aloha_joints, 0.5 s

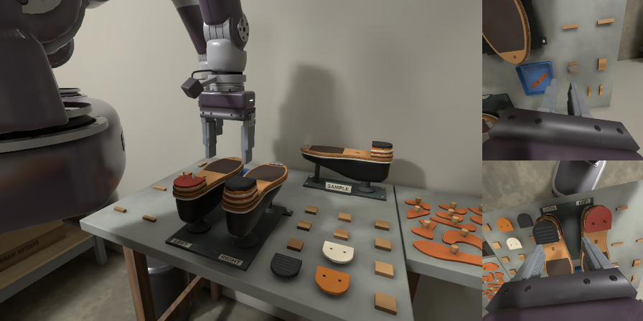R joints -30 13 35 105 2 26 -3, 345 -23 207, -1 1 -100, -52 85 1, 72. L joints 12 42 4 104 0 31 1, 463 276 188, -1 0 -100, -23 97 0, 24. Torso joints 803. Base. Camera 107 -452 359, 50 80 -32, 85 -53 -1
[0.213, 0.734, 0.069, 1.809, 0.003, 0.533, 0.021, 0.25, -0.521, 0.232, 0.618, 1.836, 0.030, 0.459, -0.057, 0.77, 0.803, 0.000, 0.000, 0.000]

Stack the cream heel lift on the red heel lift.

[0.213, 0.733, 0.070, 1.810, 0.002, 0.533, 0.022, 0.25, -0.204, 0.403, 0.572, 1.650, 0.016, 0.519, -0.361, 0.73, 0.803, 0.000, 0.000, 0.000]
